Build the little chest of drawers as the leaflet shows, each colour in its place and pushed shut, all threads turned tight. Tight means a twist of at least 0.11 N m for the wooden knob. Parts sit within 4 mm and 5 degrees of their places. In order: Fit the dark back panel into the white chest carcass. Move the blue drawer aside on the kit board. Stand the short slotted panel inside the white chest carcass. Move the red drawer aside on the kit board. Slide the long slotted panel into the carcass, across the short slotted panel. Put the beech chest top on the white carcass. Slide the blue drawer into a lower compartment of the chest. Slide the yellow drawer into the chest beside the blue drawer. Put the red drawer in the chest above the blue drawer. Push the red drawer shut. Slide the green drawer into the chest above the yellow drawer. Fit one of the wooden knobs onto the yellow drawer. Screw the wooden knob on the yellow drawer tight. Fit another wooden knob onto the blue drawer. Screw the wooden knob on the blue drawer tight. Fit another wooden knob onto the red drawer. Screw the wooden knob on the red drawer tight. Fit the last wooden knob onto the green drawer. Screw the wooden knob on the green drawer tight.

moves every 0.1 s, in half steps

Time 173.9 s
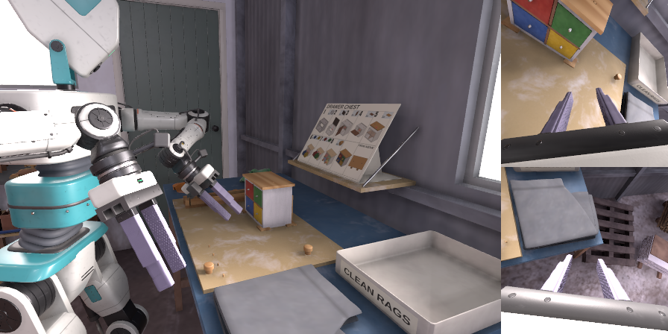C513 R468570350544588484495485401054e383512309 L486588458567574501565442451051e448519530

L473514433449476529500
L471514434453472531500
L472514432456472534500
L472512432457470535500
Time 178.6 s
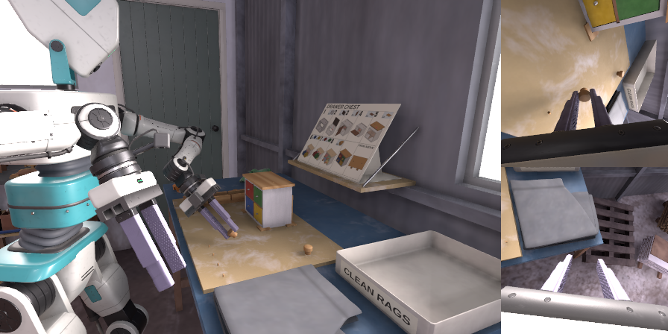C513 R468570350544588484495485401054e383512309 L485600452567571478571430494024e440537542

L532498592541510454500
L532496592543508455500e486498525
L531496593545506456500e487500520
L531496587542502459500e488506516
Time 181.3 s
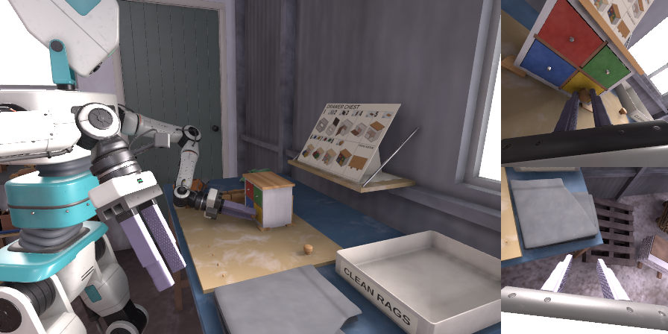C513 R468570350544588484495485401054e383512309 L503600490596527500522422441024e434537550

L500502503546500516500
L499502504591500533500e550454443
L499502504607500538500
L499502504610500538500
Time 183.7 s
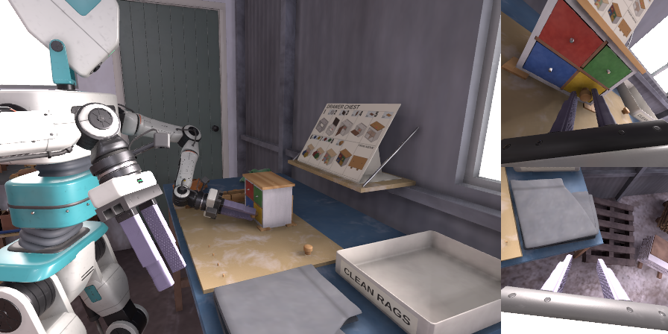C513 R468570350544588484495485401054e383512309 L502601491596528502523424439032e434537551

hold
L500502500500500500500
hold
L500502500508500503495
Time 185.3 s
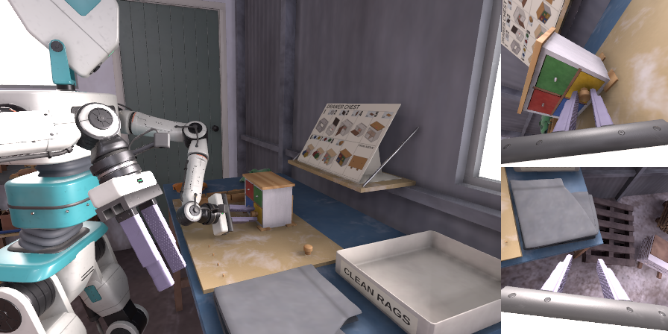C513 R468570350544588484495485401054e383512309 L502600492573526563522578442035e450530503

L500502500496500499500
L498502499488500496500
L498502499451500482500
L501502498411500468500
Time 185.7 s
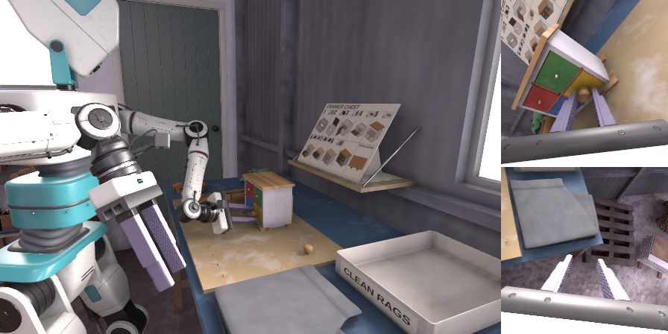C513 R468570350544588484495485401054e383512309 L502601492575532558526566429032e450529509

L501500498393500462500e487482620
L502500497391500460500
L501500496391500460500
L500500497391500460500
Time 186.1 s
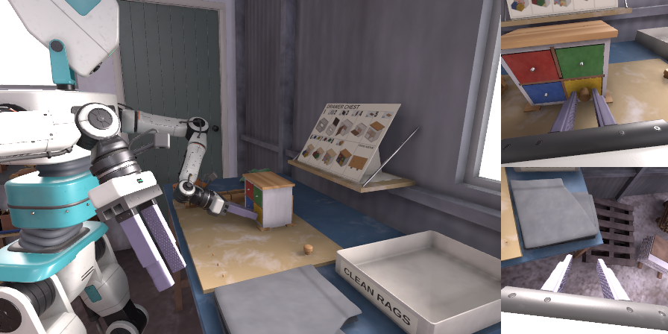C513 R468570350544588484495485401054e383512309 L502601491585543530535495406032e445529536

L501498498391500460500e441544591
L501498498400500462488
L500498497437502476500
hold
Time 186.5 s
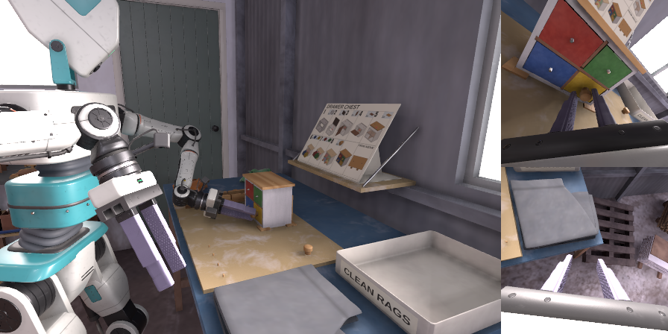C513 R468570350544588484495485401054e383512309 L502601491596528502523424439032e433538551

hold
hold
hold
L500502500508500503495
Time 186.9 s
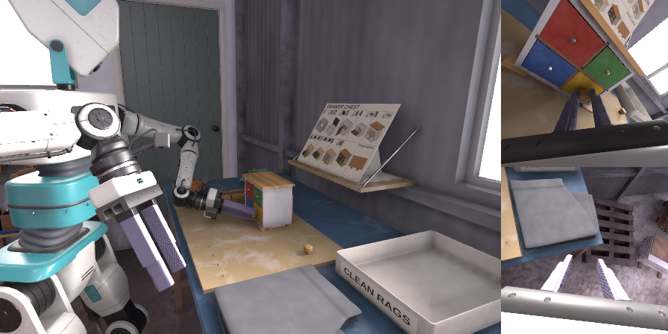C513 R468570350544588484495485401054e383512309 L502600491596526500521422442025e433538551

L502502501546498516500e528474474
L503504502588500531500
L503504502607500538500e561452413
L502504504610500538500
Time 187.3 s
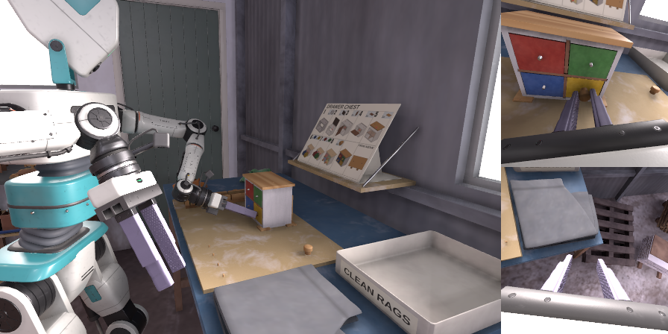C513 R468570350544588484495485401054e383512309 L502600491589541519533469411024e442530540

L502504504610500538500
L501502506610500541500
L501502506609502542500
L502500504600502538500
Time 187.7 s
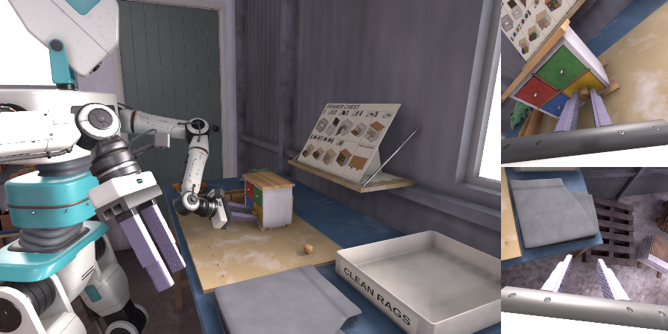C513 R468570350544588484495485401054e383512309 L502600492576533557527563427024e450528513

L502500504563500524500e500510422
L503500502525500510510
L503502502505502504508
L502502501497502500500
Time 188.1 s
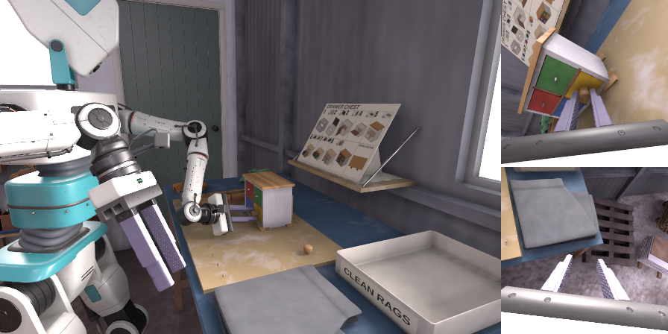C513 R468570350544588484495485401054e383512309 L502600492573527563521579442033e450529502

L502502501494500498500
L500500500487500495500
L500500500451500482500
L501502498411500468500
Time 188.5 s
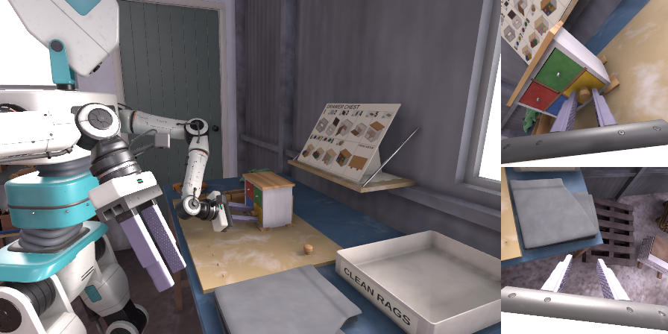C513 R468570350544588484495485401054e383512309 L502601492575532558526566429032e451528508

L501502498393500462500
L501500496391500460500
L501500496391500460500
L501500496391500460500
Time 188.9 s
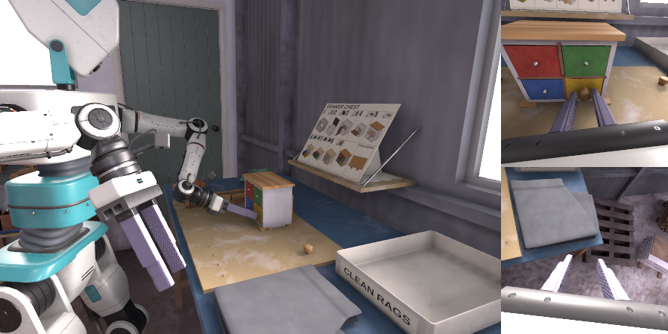C513 R468570350544588484495485401054e383512309 L502601491589541521534473410032e444529536

L502498497391500460500e444538591
L501498498400500462488
L498498499439502477500
L498498499479502491500
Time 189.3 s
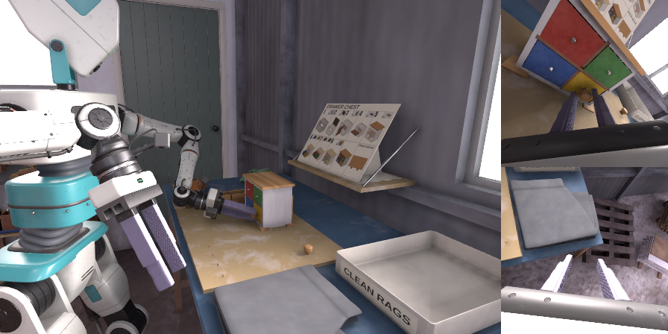C513 R468570350544588484495485401054e383512309 L502601491596527500522422441032e434537551

L501498498
hold
hold
L500502500502500501495
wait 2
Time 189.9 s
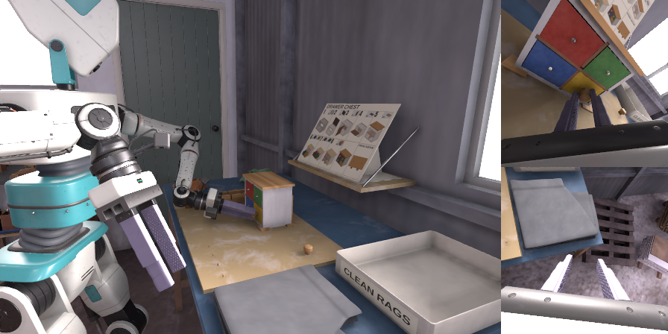C513 R468570350544588484495485401054e383512309 L502600491596526500521422442024e433537551

L503502500546500516500e527476473
L503504502592500532500
L503504502609500540500e561452413
L502504504610500541500
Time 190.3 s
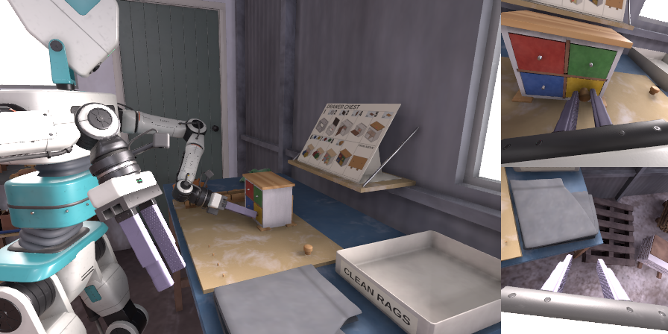C513 R468570350544588484495485401054e383512309 L502600491588542523534479408024e442530540

L501504506612500539500
L501502506612500539500
L501502506609500540500
L502502504600502538500
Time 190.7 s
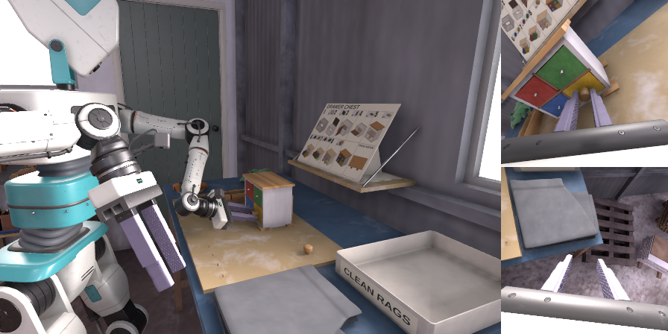C513 R468570350544588484495485401054e383512309 L502600492577535554530555422024e450528512

L502500504564502525500
L503500502524500511510e499498472
L502502501505500504508
L500502503497502500500
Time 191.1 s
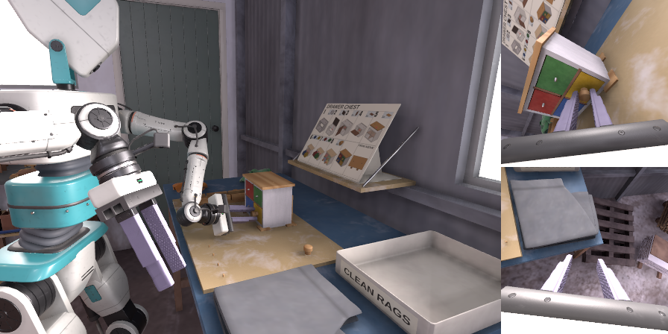C513 R468570350544588484495485401054e383512309 L502600492573526563522578442024e450530502

L500502503494502498500
L502500501487500495500
L501500498450500483500
L502502497412500469500
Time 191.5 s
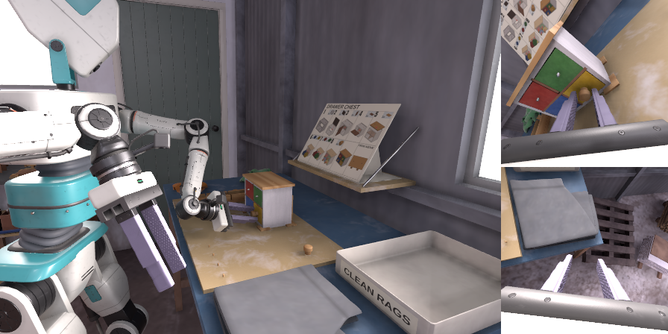C513 R468570350544588484495485401054e383512309 L502601492575532557526565429032e451528509

L501502498394500463500
L500500497391500460500
L501500496390500459500
L501500496391500460500e440544618
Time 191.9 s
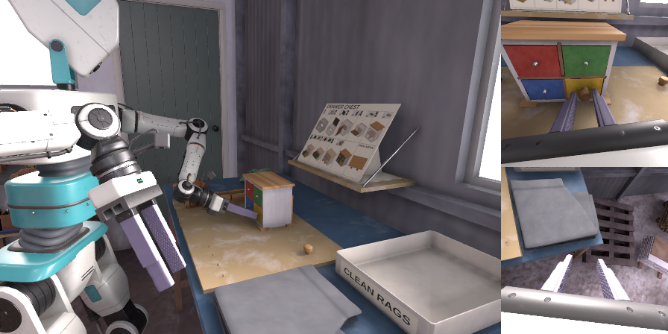C513 R468570350544588484495485401054e383512309 L503601491589541521534473410032e444529536

L502498497391500460500
L501496498400500462488
L498498499439502477500
L498500499479502491500
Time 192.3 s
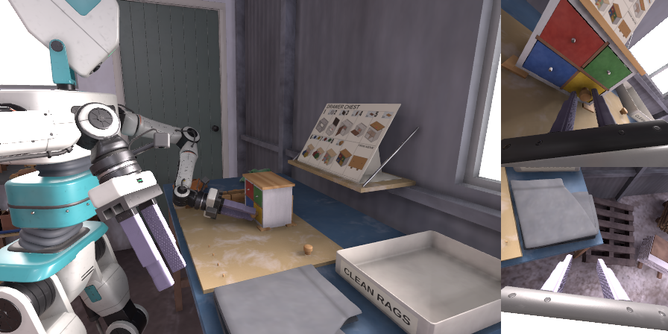C513 R468570350544588484495485401054e383512309 L502601491596528500522423441032e432539552

hold
hold
hold
L502502501508500503495
L503502502546498516500
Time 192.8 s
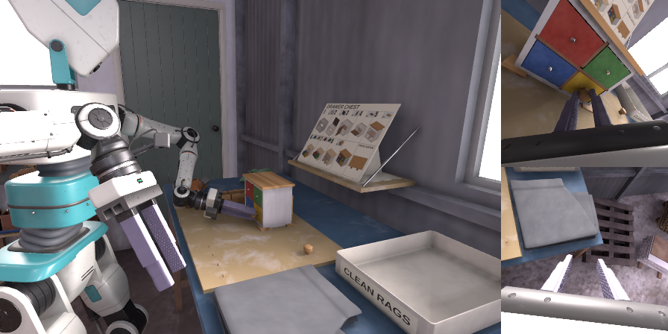C513 R468570350544588484495485401054e383512309 L502600491596527500522423440024e432539552

L503502502588498531500e553460442
L503504502607500538500
L502504504612502539500
L503502505612502539500e551474383
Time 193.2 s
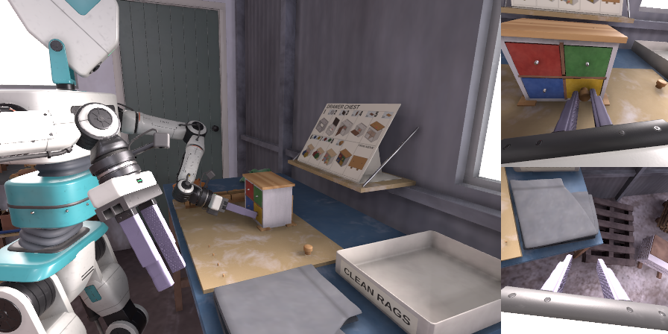C513 R468570350544588484495485401054e383512309 L502600491588542524534479408024e444531535

L503502505610502541500
L503502505609500540500
L502500504601502536500
L502500504564502525500
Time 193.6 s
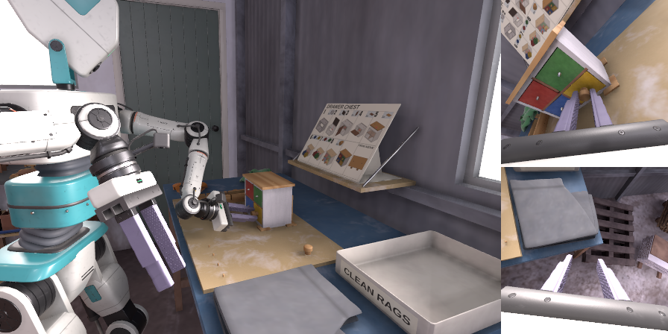C513 R468570350544588484495485401054e383512309 L502600492575532557528563428024e450531508

L503500502524500511510
L503500502503500502508
hold
L502500501496502499500
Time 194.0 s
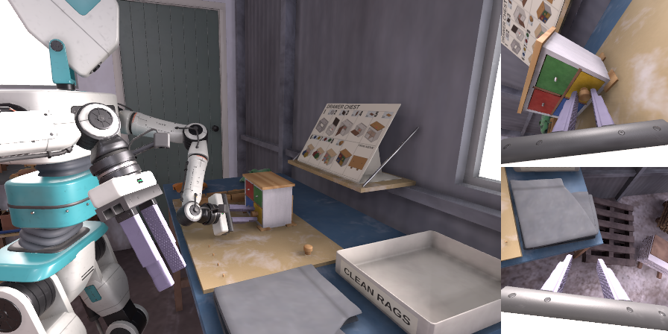C513 R468570350544588484495485401054e383512309 L502600492573526563522578442033e450532505

L500502500487502495500
L501502498451500482500
L501502498411500468500
L501502498393500462500e485486620
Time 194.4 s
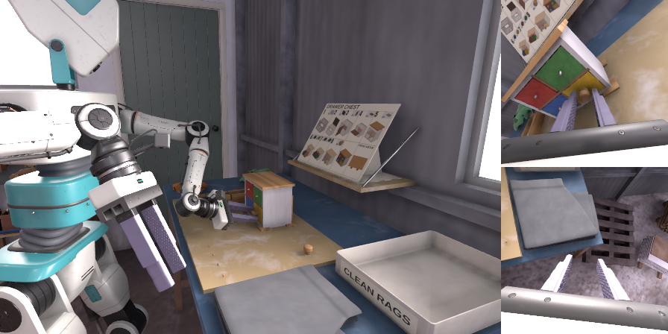C513 R468570350544588484495485401054e383512309 L503601492578537551531548418032e449530517

L500502497391500460500
L501500496391500460500
L501500496391500460500
L501498498391500460500e440538590
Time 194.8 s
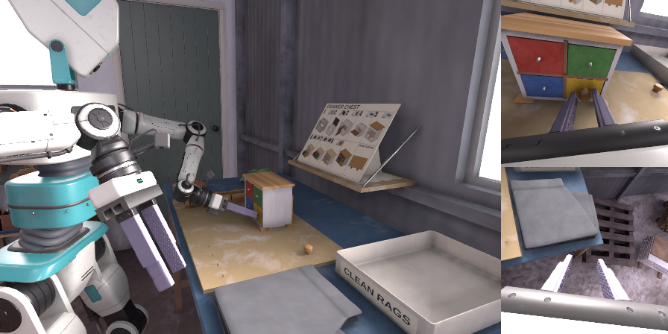C513 R468570350544588484495485401054e383512309 L503601491590540517533462413032e440533543

L500498497400500462488
L500498497439502477500
L501498498479502491500
L502500501
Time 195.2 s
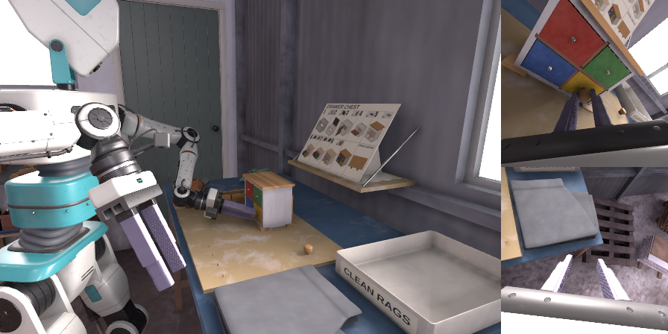C513 R468570350544588484495485401054e383512309 L502600491596526500521421442025e432539552

L502500501509500502500
L503502502548500517495
L503502502588498531500e553460442
L502502504607500538500
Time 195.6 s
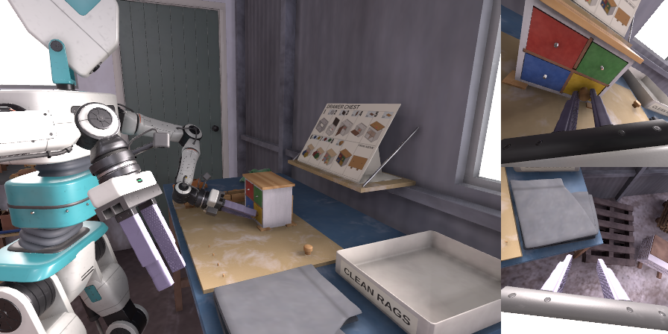C513 R468570350544588484495485401054e383512309 L502601491592537511530448420024e437535546

L503502505612502539500e560462397
L503502505612500539500
L503500505612500539500
L503500505610502541500
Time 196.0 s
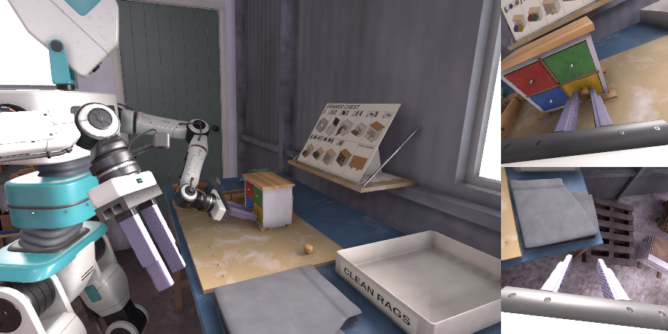C513 R468570350544588484495485401054e383512309 L502601491581541542535524409024e449530521

L502498504603502537500
L503498502566502523500
L503500502525502510510
L503500502505502504508
